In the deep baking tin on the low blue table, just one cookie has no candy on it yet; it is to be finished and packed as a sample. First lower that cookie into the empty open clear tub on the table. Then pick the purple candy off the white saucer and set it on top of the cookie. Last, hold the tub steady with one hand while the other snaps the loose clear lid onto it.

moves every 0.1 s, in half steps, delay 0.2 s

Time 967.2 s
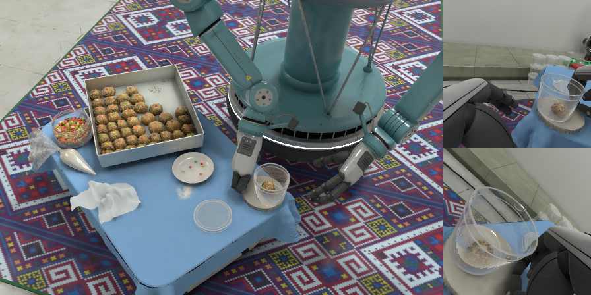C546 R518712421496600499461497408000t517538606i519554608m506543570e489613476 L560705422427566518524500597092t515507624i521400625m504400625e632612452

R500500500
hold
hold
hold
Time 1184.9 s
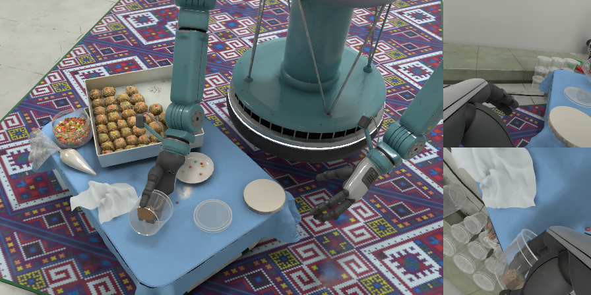C546 R464693390469493405496600494028t514525624i521568625m504568625e491612475 L560705410427565518524500597092t515507624i521400625m504400625e627612444

hold
Rm500497499
R499496498502502499500
R499494496503502498500
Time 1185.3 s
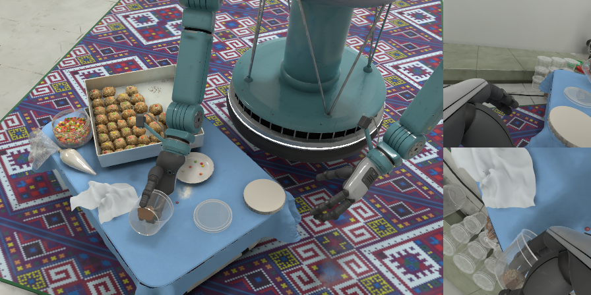C546 R464693391469493405497600494028t515525624i521568625m504568625e493613475 L560705410426565518524500597092t515507624i521400625m504400625e627612444

R500494493508502497500
R499494491514500495500
R499492491519500491500
R496490491523500491500
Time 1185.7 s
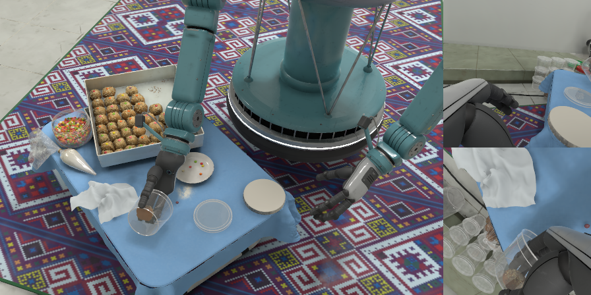C546 R464693389468499405499600500028t515525624i521568625m504568625e496613478 L560705410426565518524500597092t515507624i521400625m504400625e627612444

R497492492526500491500t500506499e526500498
R497494492529500492500e512498493
R496496495529500492500
R498496497527500490500
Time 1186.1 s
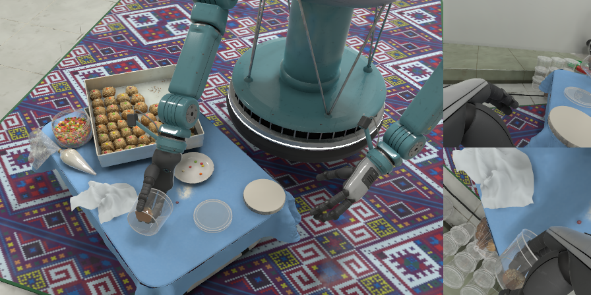C546 R464692388469519407506598518028t515525624i521568625m504568625e501613478 L560705410427565518524500597092t515507624i521400625m504400625e627612444

R499496498527500490500e497498485
R500498500524500492500
R498502501518500494500
R500502500514500495500
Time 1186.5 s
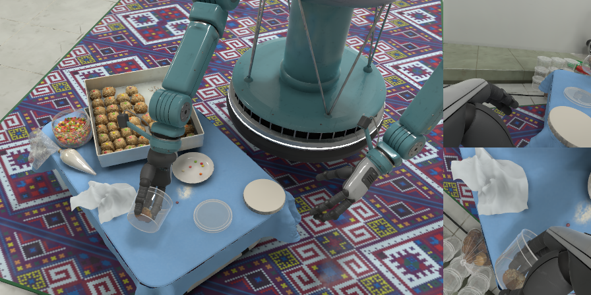C546 R463692388471539412512592537028t515525624i521568625m504568625e500613475 L560705410427565518524500597092t515507624i521400625m504400625e628612444

R500502500509500496500
Ri500497499
hold
Rt499506499
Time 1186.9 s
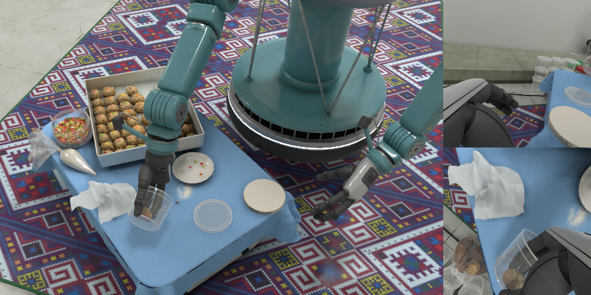C546 R463692388472545415515589543028t515525624i521568625m504568625e500612473 L560705410427565518524500597092t515507624i521400625m504400625e628612444

hold
hold
R501502502500498500500
R503502500501496502500t501507499i500497500
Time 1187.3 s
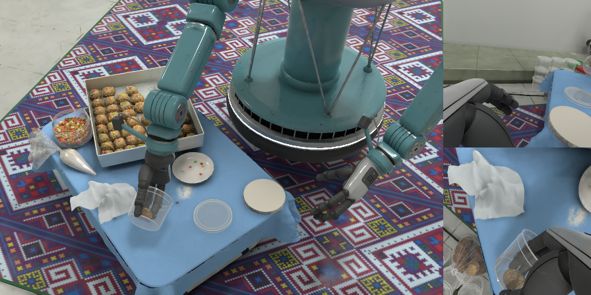C546 R463692388472545415515589543028t514525624i521567625m504569625e500612473 L560705410427565518524500597092t515507624i521400625m504400625e628612444

R506500501503494500500
R507498500504492499500
R508498501506488498500t500506499e483500507
R510498500506486498500
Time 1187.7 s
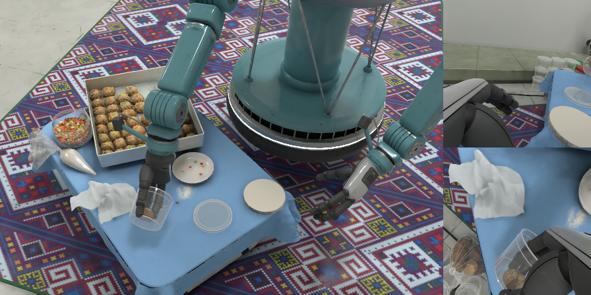C546 R464693388475547415513588545028t514525625i521568626m504569625e499613473 L560705410427565518524500597092t515507624i521400625m504400625e628612444

R512500503509482499500e473500507
R516498501510480497500e476500505
R515498504512476499500e480500500
R520498503513474498500e485498496
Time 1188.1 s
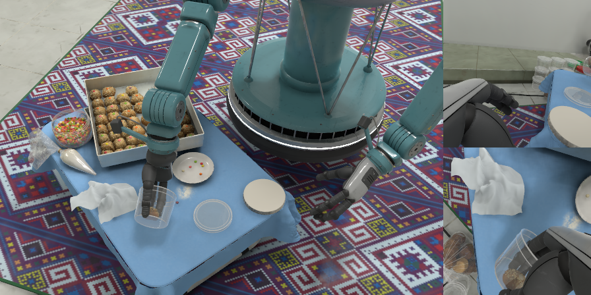C546 R467692388487552416508585552028t514525625i521568626m504569625e494613474 L560705410426565518524500597092t515507624i521400625m504400625e627612444

R522498503514472499500
R524496502514470499500
R524496502516470501500
R525498504516470501500
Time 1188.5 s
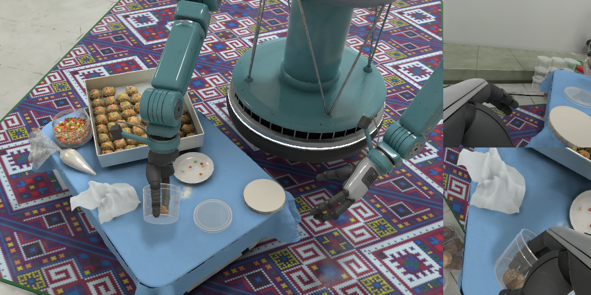C546 R473692389504561421497579561028t514525625i521568626m504569625e492612473 L560705410426565518524500597092t515507624i521400625m504400625e627612444

R526500506517468503500
R526500506517468503500
R525498504515470504500
R526498506515470504500
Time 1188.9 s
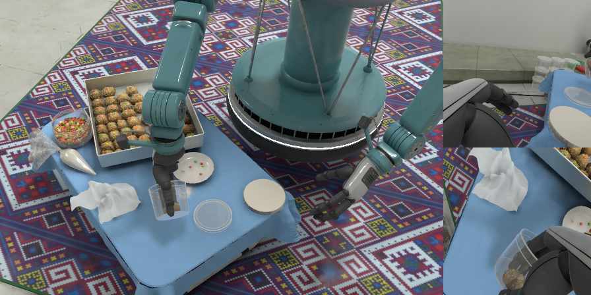C546 R479692391520570431481572567028t514525625i521568626m504569625e491611470 L560705410426565518524500597092t515507624i521400625m504400625e627612444

R528500507515468507500
R528500507515468507500
R528500507513470508500
R528500507513470508500
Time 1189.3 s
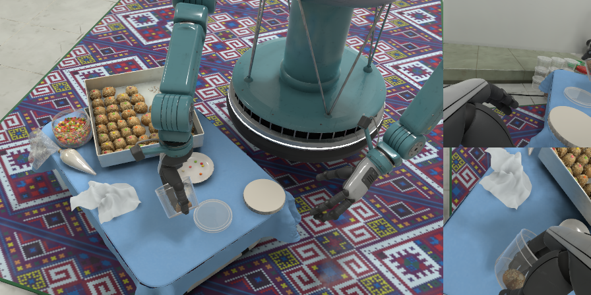C546 R485693393531578445462563568028t514525625i521568626m504569625e491610467 L560705410427565518524500597092t515507624i521400625m504400625e627612444

R529500509513470508500
R529502509511470509500m501497500
R527502510510470510500
R527502510510468510500
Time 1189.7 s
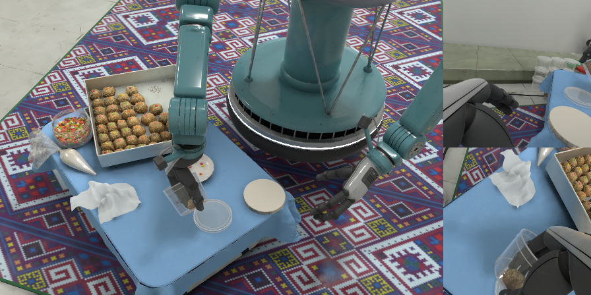C546 R491693395536584460444554563028t514525625i521568626m504569625e492609464 L560705410427565518524500597092t515507624i521400625m504400625e627612444

R527502510510468510500
R527504510510470510500e506498491
R528504512508470511500e505498494
R527504513507470512500t501506499
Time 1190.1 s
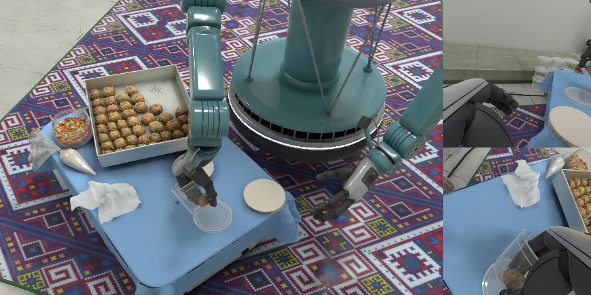C546 R497694398537589475427545552028t514525625i521568626m505569626e494609463 L560705410426565518524500597092t515507624i521400625m504400625e627612444

R527502513507470512500
R527504513507470512500e508500497
R525504514507470512500e500500497
R523504515505470514500e503500500
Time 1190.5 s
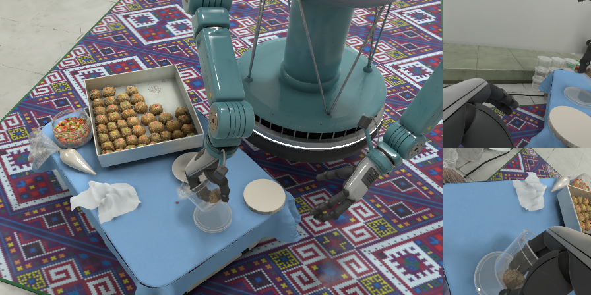C546 R503695401532594487413535536028t515525625i521568626m505569626e496609462 L560705410426565518524500597092t515507624i521400625m504400625e627612444

R525504514504468512500m500497499
R525504514504468512500
R525506514502470513500e505502504
R523506515501470514500e500500503
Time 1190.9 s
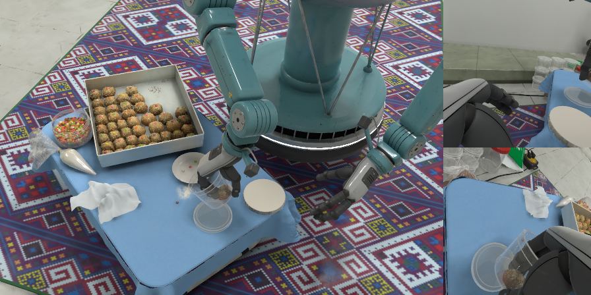C546 R507696404525597497404525516028t515525625i521568626m505569626e498609463 L560705410427565518524500597092t515507624i521400625m504400625e627612444

R523504515499470513500e501502504
R523504515501470512500
R522506516501470512500
R522506516499470513500
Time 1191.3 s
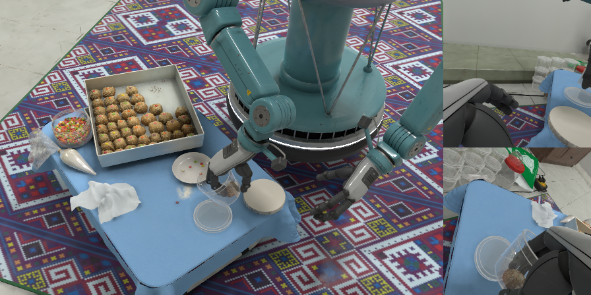C546 R512697408515599502401515494028t515525625i521568626m505569626e498609464 L560705410427565518524500597092t515507624i521400625m504400625e627612444

R522504516497468512500
R522504516495468511500
R519506516497470510500
R519506516498470511500
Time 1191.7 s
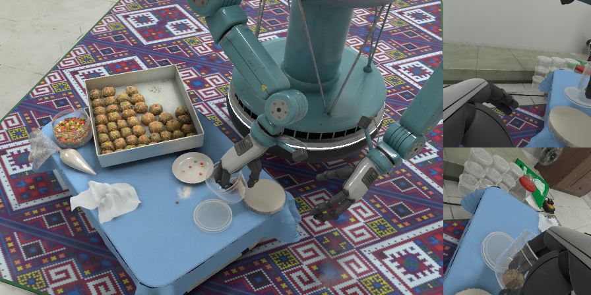C546 R516698411506600503404506471028t515525625i521568626m505569626e500611467 L560705410426565518524500597092t515507624i521400625m504400625e627612444

R519506516495470511500
R519506516493470510500
R519506516494470509500
R519504516494468509500
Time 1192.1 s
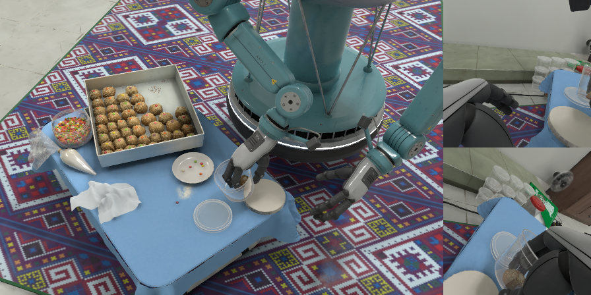C546 R520699414497600500413498451028t515525625i521568626m505569626e500612470 L560705410426565518524500597092t515507624i521400625m504400625e627612444

R516504515494468509500
R516506515493470508500i500496499
R516506515493470508500
R516506515493470508500
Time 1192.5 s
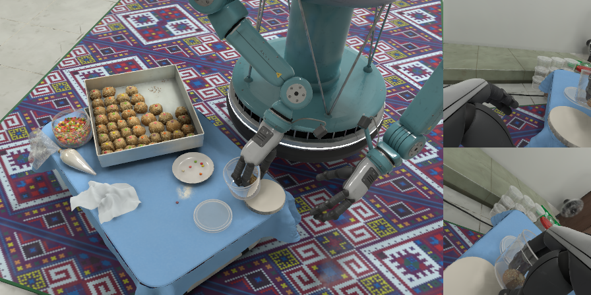C546 R523700417491599494427490433028t515525625i521568626m505569626e499613474 L560705410426565518524500597092t515507624i521400625m504400625e627612444

R517506513492470506500
R514506512492470506500
R514508512494468505500i500497499
R515508514494468505500
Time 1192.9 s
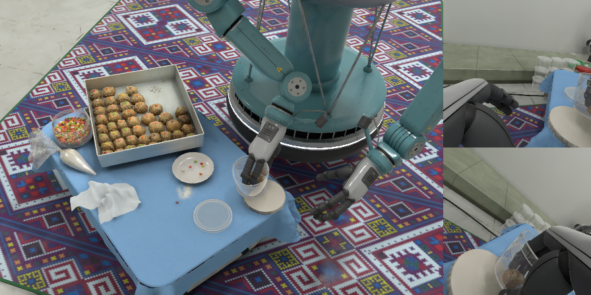C546 R527701420488598487444482419028t515525625i521567625m505569626e497613477 L560705410427565518524500597092t515507624i521400625m504400625e627612444

R515510514492470503500
R514510512492470503500
R513510511492472503500
R511508509494474502500m500496498
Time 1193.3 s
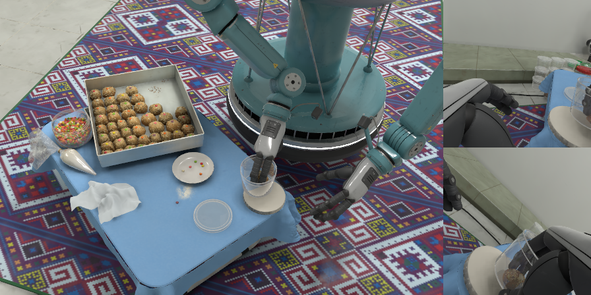C546 R530703423489597479465476409028t515525625i521568625m505569626e495613479 L560705410427565518524500597092t515507624i521400625m504400625e627612444

R510506507496476501500
R508506507496478501500
R508506507497482500500m500497499
R506504505497484500500
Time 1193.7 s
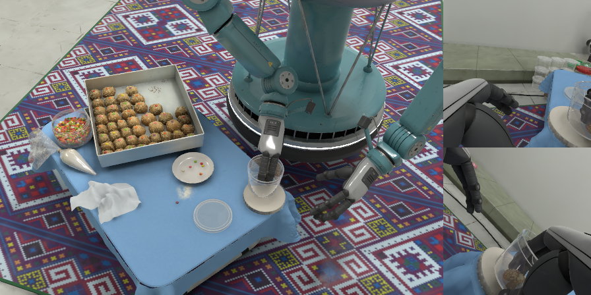C546 R532705424492596473482472406028t515525625i521567625m504568625e493613479 L560705410427565518524500597092t515507624i521400625m504400625e627612444

R505502504497488500500
R504502502498490501500
R503502500500494500500
R500500500500496500500
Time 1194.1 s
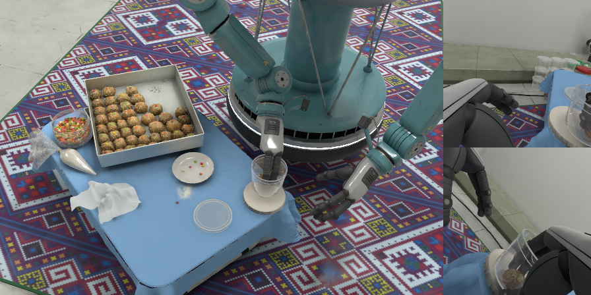C546 R534705425495596471491471405028t515525625i521567625m504568625e492613479 L560705410427565518524500597092t515507624i521400625m504400625e627612444

hold
R500500500
hold
hold
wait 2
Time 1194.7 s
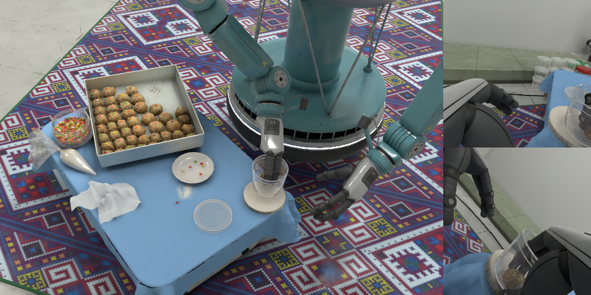C546 R534705425495596471493471405028t515525625i521567625m504568625e491613479 L560705410427565518524500597092t515507624i521400625m504400625e627612444

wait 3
R500502500
R500504500
R501504502502500499500
R501506502
R500506500
R500506500502500499500
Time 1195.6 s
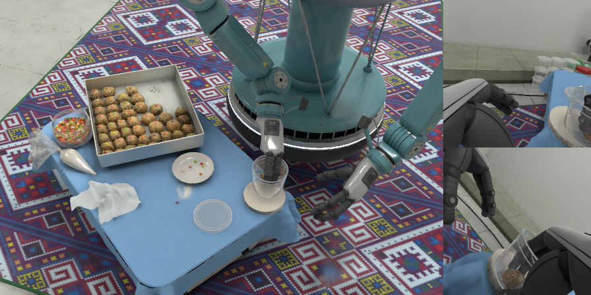C546 R534706425496596472493471404028t515525625i521567625m504568625e492613479 L560705410427565518524500597092t515507624i521400625m504400625e627612444

R500504500
hold
R502502499
hold
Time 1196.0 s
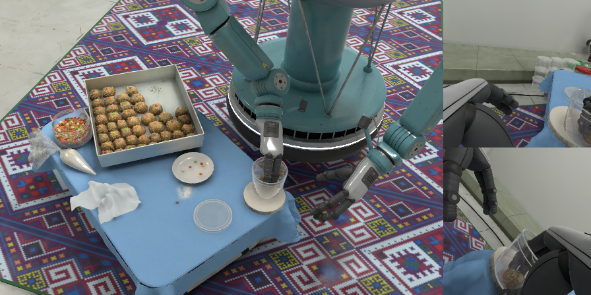C546 R534707425496596472492472404028t515525625i521567625m504568625e493613479 L560705410427565518524500597092t515507624i521400625m504400625e627612444

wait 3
Rt500505499m500498499
Rt500502500i500499500m500499500
Rt500499500i500501500m500501500
Rt500499500m500501500
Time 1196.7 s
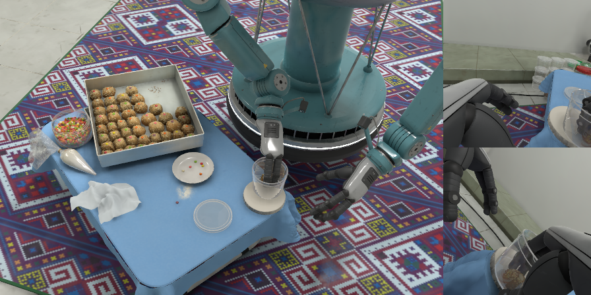C546 R534708425496596472492472404028t515525625i521567625m504569625e493613479 L560705410427565518524500597092t515507624i521400625m504400625e627612444

Rt500498500i500502500m500502500
Rt500498500i500503500m500502500
Rt500496500i500504500m500504500
Rt500497500m500503500
hold
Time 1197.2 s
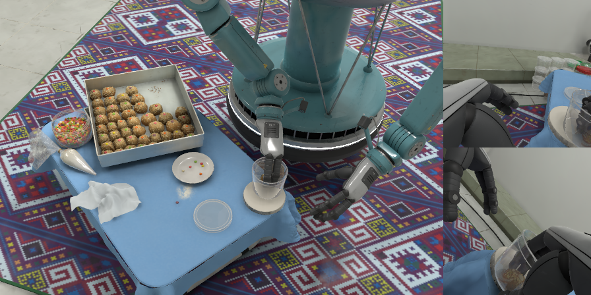C546 R534708425496596472492472404034t515522625i521570625m504571626e493613479 L560705410427565518524500597092t515507624i521400625m504400625e627612444

hold
Rt501500500
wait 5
R500498500e497498492
R500496500
R497492500502500499500
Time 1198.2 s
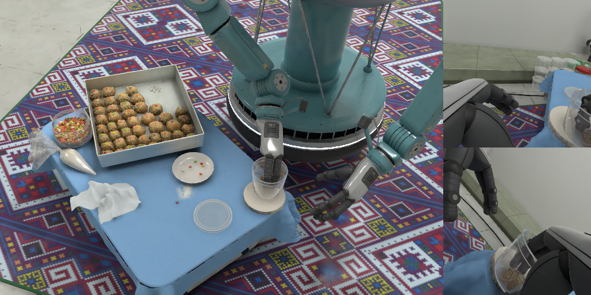C546 R534708425496596472492472404039t515520625i521573625m504574626e493613478 L560705410427565518524500597092t515507624i521400625m504400625e627612444

R500488500
R500486500504500499500
R498488501507500500500
R498490501509500499500
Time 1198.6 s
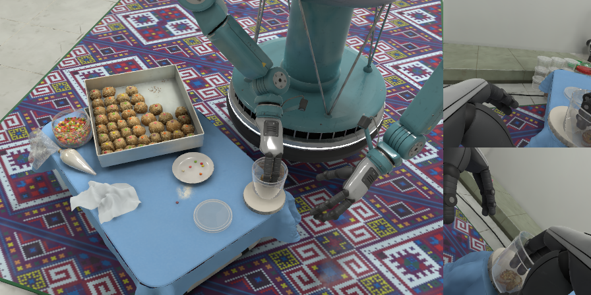C546 R534706425497596473492473404039t515520625i521573625m504574626e489613478 L560705410426565518524500597092t515507624i521400625m504400625e627612444

R498490504510498497500
R498490507509496499500
R497492510506494498500 L498500501
R498492511506494498500 L488500504501502502500
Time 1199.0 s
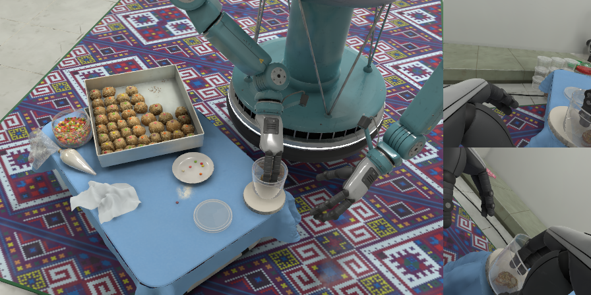C546 R534703426498598480493480402039t515520625i521573625m504574626e484612478 L560705410426565518524500597092t515507624i521400625m504400625e627612444

R497492512507494500500 L474500509501504502500
R498494511507492500500 L462498513500506503500
R498496511507494500500 L455498516501506504500
R498498511507494500500 L453500517501506504500
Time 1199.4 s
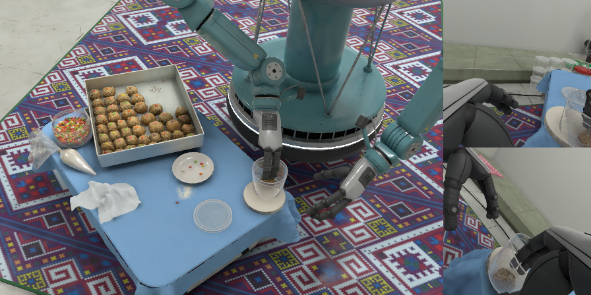C546 R533702429500599485497485401039t515520625i521573625m504574626e480611478 L557705412426564520526500597092t515507624i521400625m504400625e624613444

R498500511506494501500 L451500518501506504500
R497502510506496501500 L451498518
R500500507504498499500 L450498517501504502500
L456500515
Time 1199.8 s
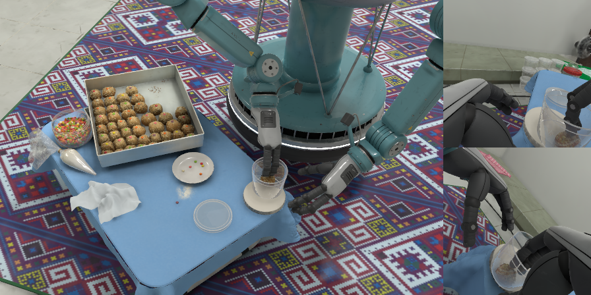C546 R533701431500599489502489401039t515520625i521573625m504574626e478610478 L547704415425562524530500595092t515507624i521400625m504400625e616613444

R500500503503498500500 L463500510
L474502509
L482500506
L486500505
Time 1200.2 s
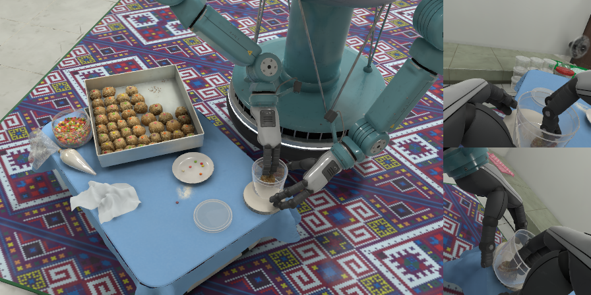C546 R533701432500600491503491400039t515520625i521573625m504574626e477610478 L538704418425561525531500595092t515507624i521400625m504400625e608613444

L488500504
hold
L497500500
hold
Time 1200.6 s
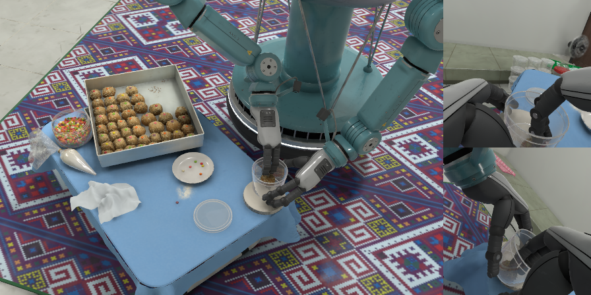C546 R533701432500600492503492400039t515520625i521573625m504574626e477610478 L535704419425561525531500595092t515507624i521400625m504400625e606613445

hold
Lt500496500i500503500m500502500
Lt500494500i500505500m500505500
Lt500494500
Li500504500m500505500
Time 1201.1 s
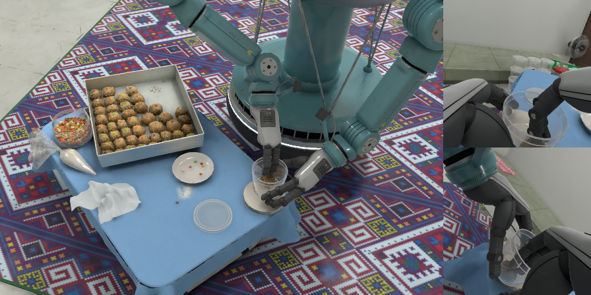C546 R533701432500600492503492400039t515520625i521573625m504574626e477610478 L535704419425561525531500595086t515504624i521403626m504402625e606613445

Lt500495501m500501500
Lt500499500m500502500
hold
hold
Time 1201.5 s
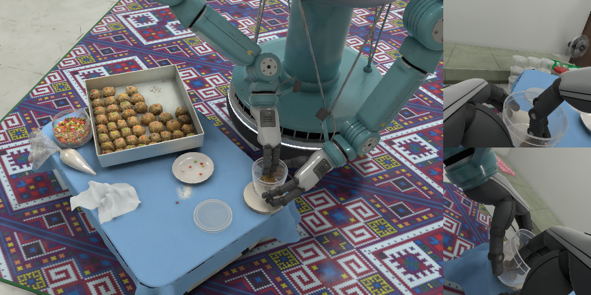C546 R533701432500600492503492400039t515520625i521573625m504574626e477610478 L535704419425561525531500595078t515499624i521407626m504406625e606613445

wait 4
Lt500494500i500505500m500505500
Lt500489500i500511500m500511500
Lt500497500i500501500m500501500
Lt500495500i500502500m500500499
Lt501493501m500498500
